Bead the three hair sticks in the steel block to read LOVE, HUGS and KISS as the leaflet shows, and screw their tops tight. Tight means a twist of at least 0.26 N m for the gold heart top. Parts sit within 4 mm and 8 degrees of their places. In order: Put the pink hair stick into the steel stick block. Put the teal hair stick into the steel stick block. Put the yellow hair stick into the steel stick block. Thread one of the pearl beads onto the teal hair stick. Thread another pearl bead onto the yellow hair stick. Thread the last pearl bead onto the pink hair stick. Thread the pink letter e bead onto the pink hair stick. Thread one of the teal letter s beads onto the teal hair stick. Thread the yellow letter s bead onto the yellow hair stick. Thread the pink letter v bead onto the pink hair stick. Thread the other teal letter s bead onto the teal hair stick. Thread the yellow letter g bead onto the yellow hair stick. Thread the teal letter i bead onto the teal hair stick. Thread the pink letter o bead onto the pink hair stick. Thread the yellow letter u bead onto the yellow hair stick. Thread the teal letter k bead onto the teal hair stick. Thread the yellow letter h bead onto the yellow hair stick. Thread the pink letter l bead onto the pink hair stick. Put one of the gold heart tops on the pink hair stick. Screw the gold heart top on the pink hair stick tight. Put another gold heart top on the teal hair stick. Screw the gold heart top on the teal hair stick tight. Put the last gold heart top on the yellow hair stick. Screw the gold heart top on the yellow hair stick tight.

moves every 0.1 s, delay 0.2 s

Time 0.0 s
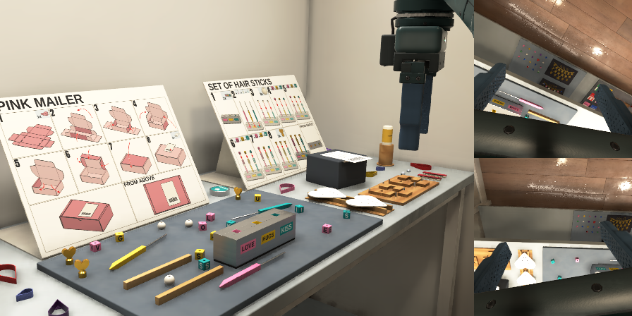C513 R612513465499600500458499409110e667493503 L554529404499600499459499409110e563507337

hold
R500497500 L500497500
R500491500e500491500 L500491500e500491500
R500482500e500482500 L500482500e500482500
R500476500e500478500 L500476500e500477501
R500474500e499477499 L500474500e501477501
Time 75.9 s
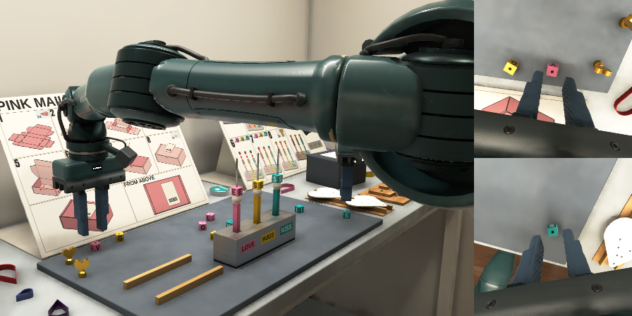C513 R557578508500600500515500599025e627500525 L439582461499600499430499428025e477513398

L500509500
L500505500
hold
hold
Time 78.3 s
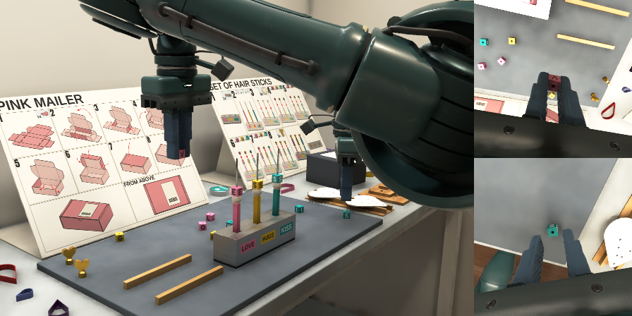C513 R557578508500600500515500599025e627500525 L479544456499600500434499425013e475487381

L542497494
L533505495500499499500
L518505498
hold
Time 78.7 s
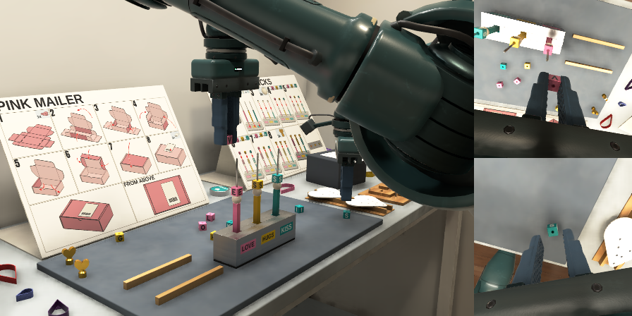C513 R557578508500600500515500599025e627500525 L497540453498600499435498424013e478480381

L500500500
hold
L500501500
L500506501500502500500
L499511501500503500500
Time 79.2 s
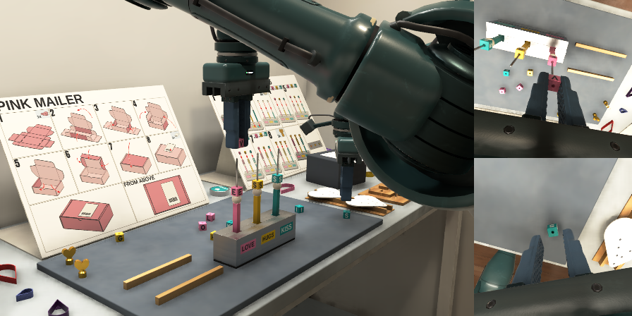C513 R557578508500600500515500599025e627500525 L500541453499600499436499423013e478480382

L499512501
L499510501
L500507500
L500505500
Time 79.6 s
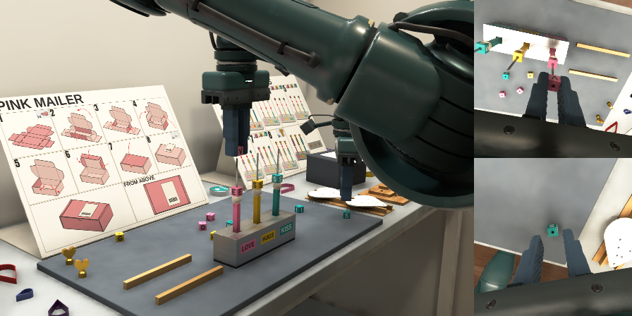C513 R557578508500600500515500599025e627500525 L500545453499600499434499425013e478482382

hold
hold
hold
R503510499501502500500 L500511500
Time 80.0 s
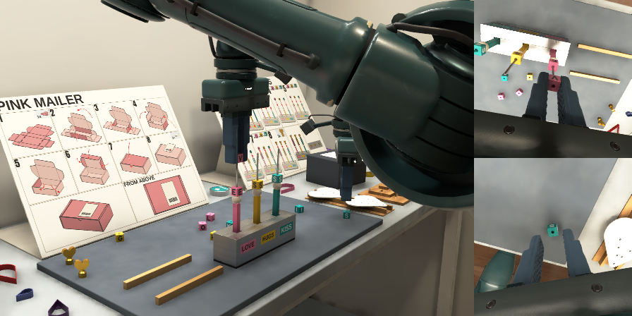C513 R557578508500600500515500599025e627500525 L500547453499600500434499425013e477483383

R504520498501505500500 L500522499e498507503
R503521499 L500523500e498507503
R501516500 L500517500e499506503
R500512500 L500511500
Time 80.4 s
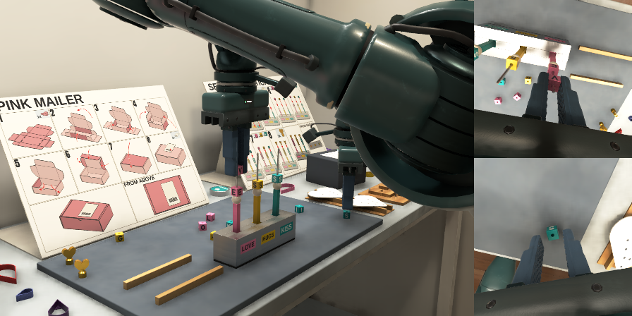C513 R558583507500600501519500598025e626501525 L500553453499600499434499425013e477484383

R500507500 L500506500
R500503500 L500503500
hold
hold
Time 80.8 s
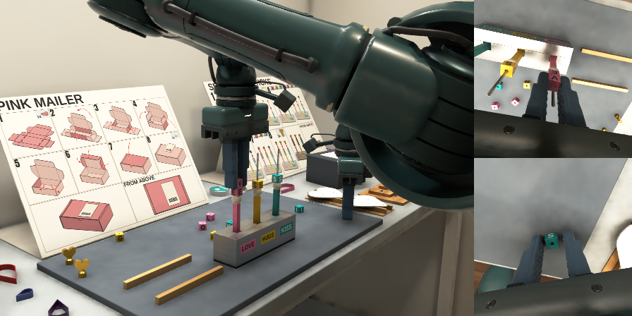C513 R559588507500600501519499598025e625504525 L500558453499600500433499425013e476486384

R500500500500500500484 L500500500500500500515
L500500500500500500512
hold
hold
hold
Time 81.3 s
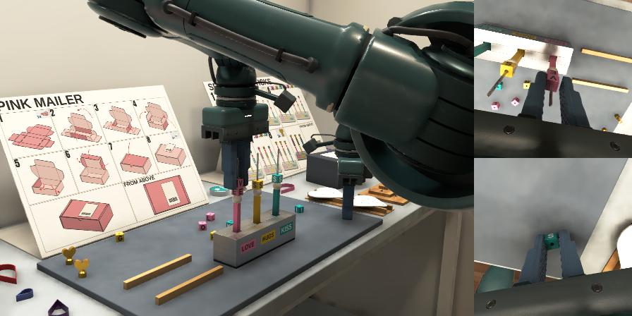C513 R559588507500600501519499598014e625504525 L500558453499600500434499425023e476487384

R500500500500500500495
hold
hold
R496484497500502500500 L487499509500501500500
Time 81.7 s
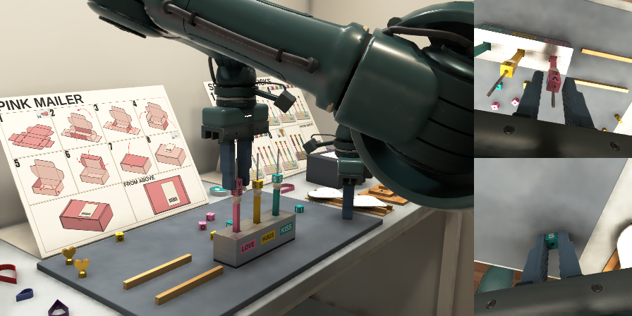C513 R559588507500600501519499598013e625504525 L500558453499600500434499425025e476487384

R491467493500504500500 L474500517501502501500
R485459487500506499500e488479497 L465506519502505502500
R479457483500508499500e479475496 L459513519502509502500
R475457481500510500500 L455518517503510503500
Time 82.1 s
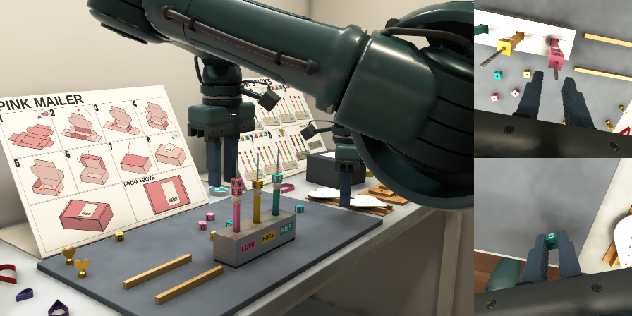C513 R556578505500600501524500597013e625501525 L492558458498600500432499427025e476488385

R474458479500511500500 L455520514504511504500
R475458479500511500500 L456520513505512504500e497516502
R474458479500511500500 L456521513505512503500e498517504
R473459478500511500500 L456521514505511503500e498521506
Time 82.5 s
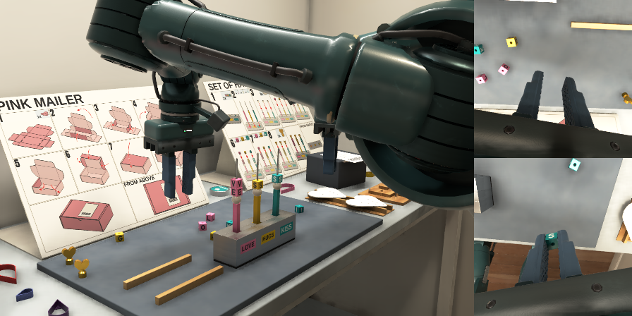C513 R545559496500600501538499592013e615491523 L473566465495600505421499439025e475496388

R471462476500511500500 L456521514505511503500e500521508
R467471473500511500500 L459519513505511503500e502519510
R464481471500511500500 L465517512504510503500
R466494473500509500500 L479510508503506502500
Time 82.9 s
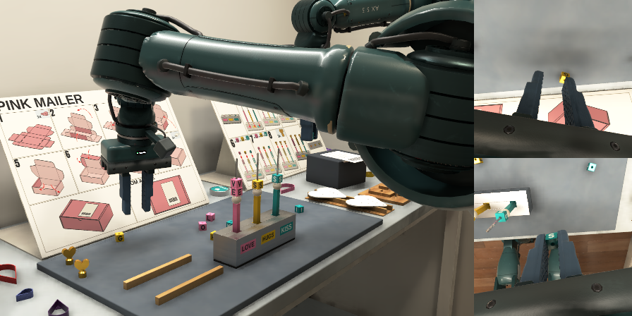C513 R533541486500600501553499585013e602480517 L454575470493599512411499454025e474504391

R472504477500507500500e469496483 L493503503
R485505487500504501500e483497489
R496502496
hold
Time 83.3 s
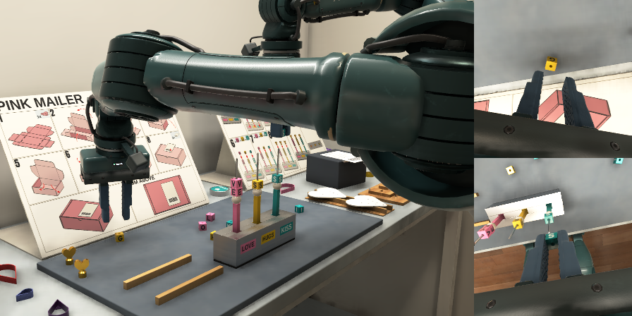C513 R519539474501600501564499577013e586476508 L446579473492598516408499460025e475510394

hold
R501506500499502500500
R502512499499503500500
R502512500500502500500
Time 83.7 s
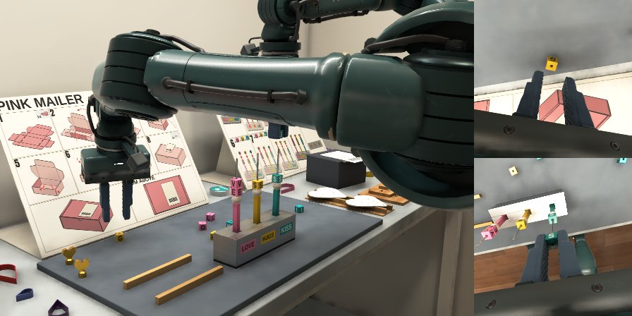C513 R519540474500600501564500577013e585476507 L446579473492598516408499460025e475510394

R501510500
R500507500
R500504500
R500502500
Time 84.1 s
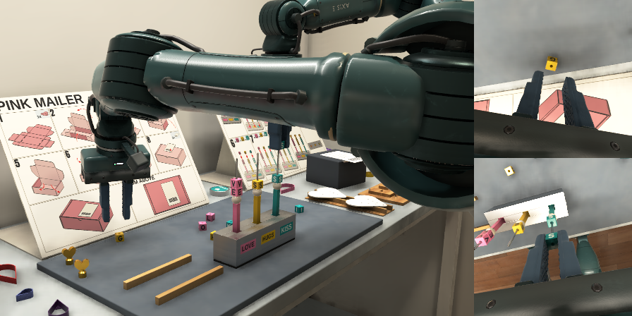C513 R520545474500600500566500575013e585478508 L446579473491598516408499460025e475509394

hold
hold
R500512500 L501510501
R499522501 L502520502499499500500
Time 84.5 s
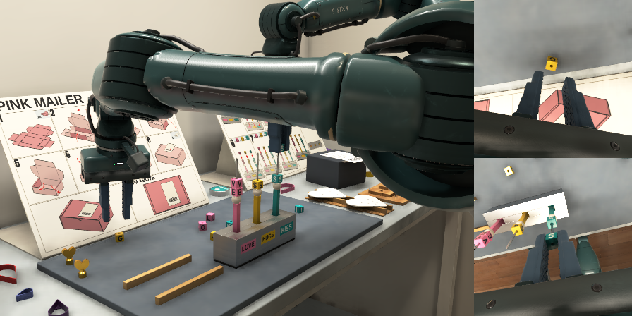C513 R519546474500600500566500575013e585478508 L446579473491598516408499460025e475509394

R498523501 L502522502
R499517500 L501516501500500500500
R500511500 L500511500
R500506500 L500507500
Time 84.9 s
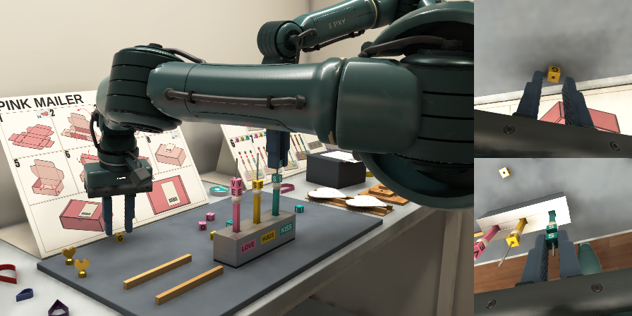C513 R519554474500600500567500575013e583481509 L447586473492599515409498459025e476513396

L500504500
hold
R500500500500500500514 L500500500500500500485
R500500500500500500512
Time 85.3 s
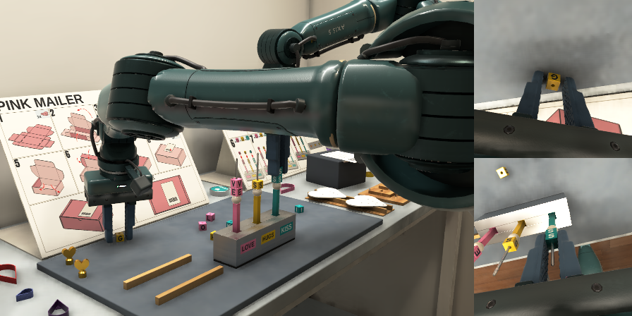C513 R519556474500600500566500575013e582483509 L447589473492598515409498460025e476515396

hold
hold
L499500500500500500495
hold
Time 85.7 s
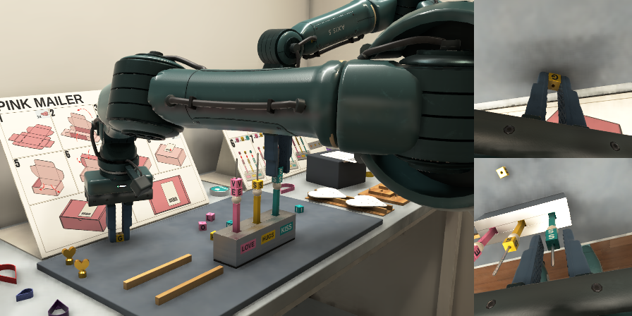C513 R519556474500600500566500575025e582483509 L447589473492598515409499460013e476515396

hold
hold
R489498510 L506485499500499500500
R479496521500501500500 L512470498500497500500
R482501531500503500500 L521463496500495500500e496470488
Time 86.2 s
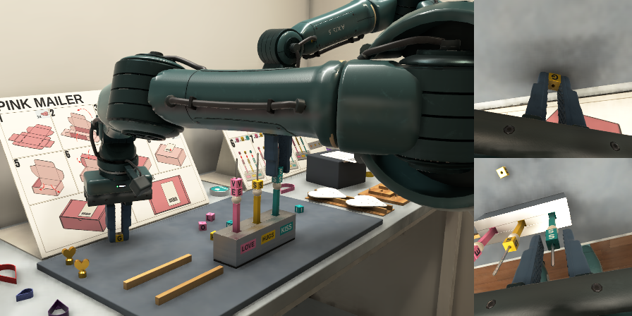C513 R518556475500600500566500575025e582483509 L447588473492599515409499459013e476515396

R491508539500505501500 L531463495499494499500
R506515539500507501500 L535463494499492499500
R518521535500508500500e521507515 L537463494500492499500
R525524532500508500500 L537464494500492499500
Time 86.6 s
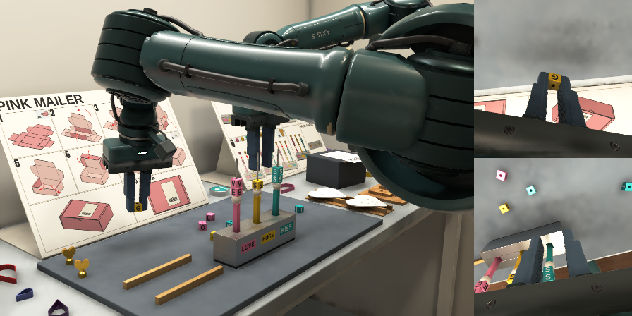C513 R512558490499600500571500571025e582487511 L458572472490598515412498452013e474504391

R527524531500509500500 L537464494499491499500
R527524531500509500500 L537465494499491500500
R527523530500508500500 L537465494499492500500e509474499
R525522528500508500500 L539466494499492499500e510475500
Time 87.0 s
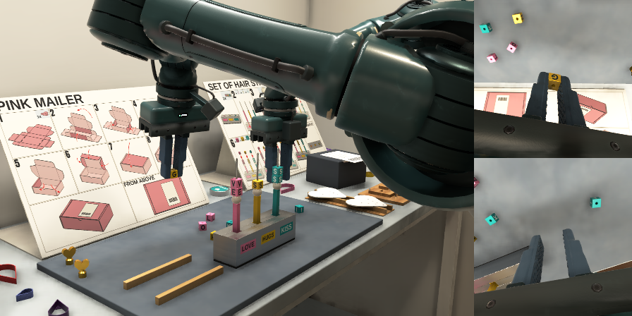C513 R523568504500600500579500561025e592491518 L474555469488598514420499441013e475492387

R522520524500507500500 L541469494500492499500e511476501
R513512514501504500500 L544477493500491500500
L546486492499491500500
L541497492499493500500
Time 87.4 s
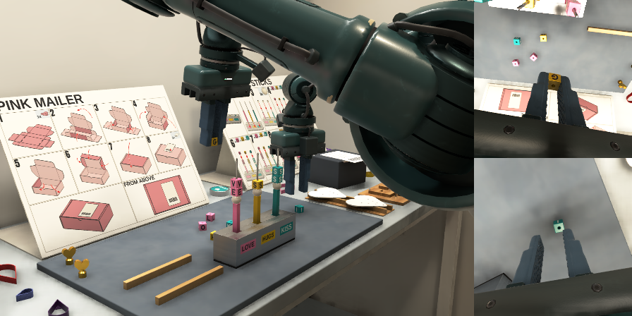C513 R533577515499600499585501552025e603496522 L489542467487598513427499432013e480481387

L532505495500495499500
L518505498500497499500
L506502499
hold
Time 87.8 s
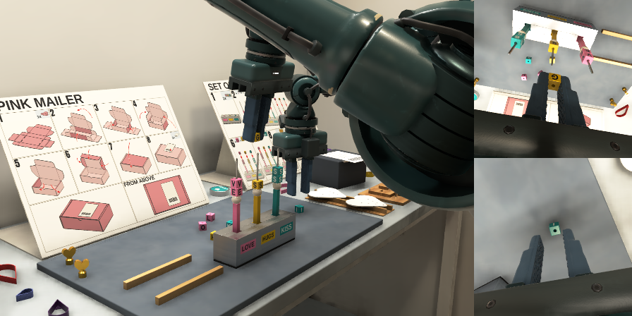C513 R534578516500600500586500551025e603496522 L508540464486598511435499424013e484476390

hold
L500506500500502500500
L500512501500503500500
L500513501e499503502
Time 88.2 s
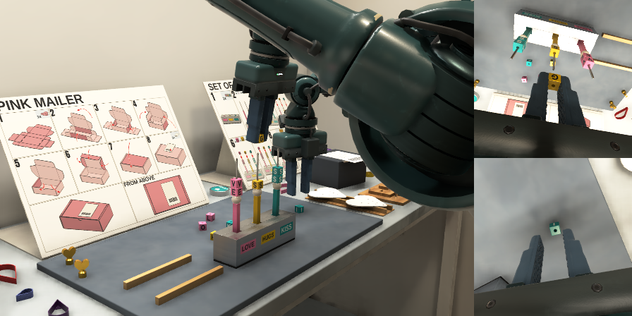C513 R534578516500600500586500551025e603496522 L508541464486598511435499424013e484476391

L500510500e500501501
L500506500
L500504500
L500502500
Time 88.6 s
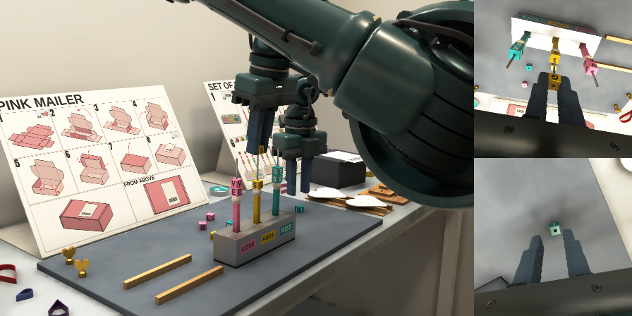C513 R534578516500600500586500551025e603496522 L509546464486598511433499426013e484477392

L500501500
hold
hold
R502510500499498500500 L500512500
R504519500499497500500 L500522500
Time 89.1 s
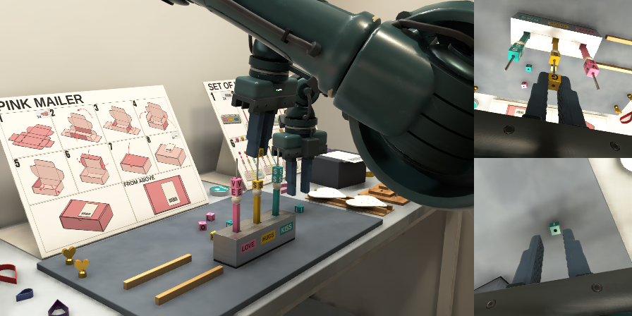C513 R534578516500600500586500551025e603496522 L508547464486598511433499425013e484478392

R503521500500498500500 L500522500
R501516500 L500517500
R500511499 L500511499
R500507500 L500506500
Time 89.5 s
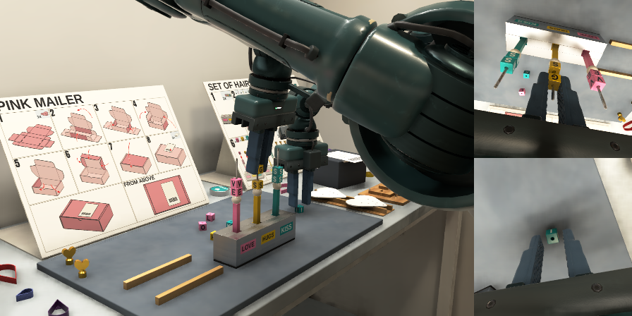C513 R535585516500600500584500554025e603499523 L509555464486598511433499426013e482481393

R500504500 L500503500
L500501500
hold
R500500500500500500484 L500501500500500500514
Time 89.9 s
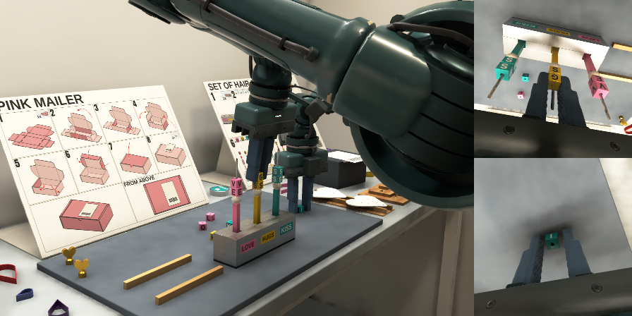C513 R535588516500600500584500554025e602501523 L509557464486598511433499426013e482483394

L500501500500500500512
hold
hold
hold
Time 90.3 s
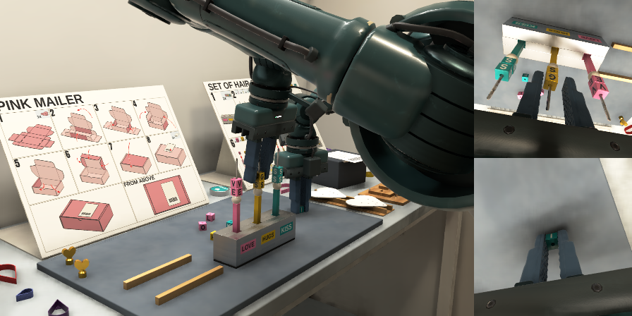C513 R535588516500600500584500554013e602501523 L509557464486598511433499426025e482483394

R500500500500500500496
R500500500500500500504
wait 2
R499484497500499500500 L487497510
R497468493500498500500e502482497 L474494520500502499500e500504503
R494460486500496500500 L465497519499507498500e497508501
R492457480500495499500 L459501513498512498500
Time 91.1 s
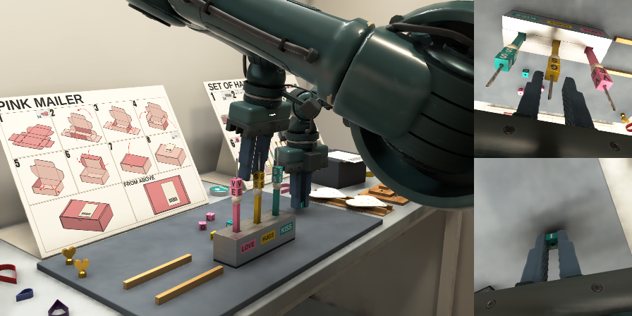C513 R535583515499600500584501555013e603499523 L505556467486598511433499426025e482483394

R491456477500494499500 L460505505497515498500
R490457475500494500500 L466508498497516498500
R490457475500494500500 L471509494497517498500
R490457475500494499500 L472509492497517498500
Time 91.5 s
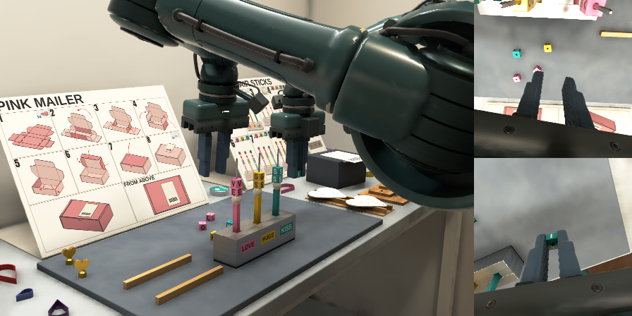C513 R531564506500600500579500561013e602490520 L488557471492599509420499440025e479489394

R489458473500493499500 L473510491496516498500
R488462470499493500500e486479486 L473510490496516499500e497509497
R486471464499493500500 L475509491496516499500e498506498
R484482459500493500500 L478508492497514499500
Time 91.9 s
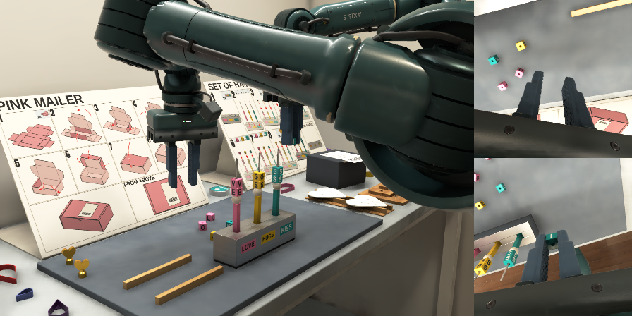C513 R526545494500600501572500569013e598481516 L475562468497600504408499462025e476495391

R485495462500495500500 L487505496498508500500
R488504470500496500500 L496502499
R494505483
hold
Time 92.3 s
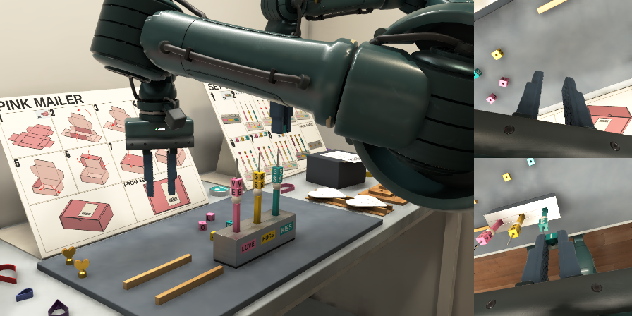C513 R520539477500600501566499575013e589475508 L468565465499600500403499478025e475498390

hold
L500499500
hold
hold
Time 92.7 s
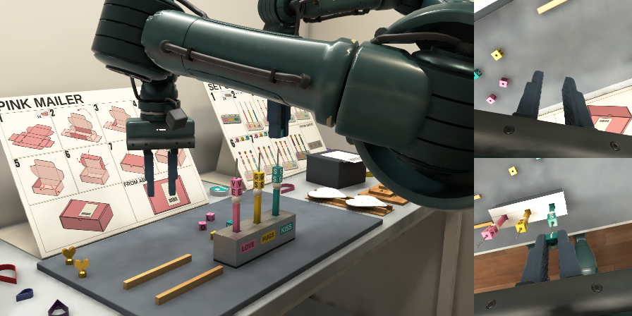C513 R519539474500600500565500576013e585475507 L468565465498600500403498477025e475498390

R500506500499502500500
R500512500499503500500
R500513500
R500510499
R501507499
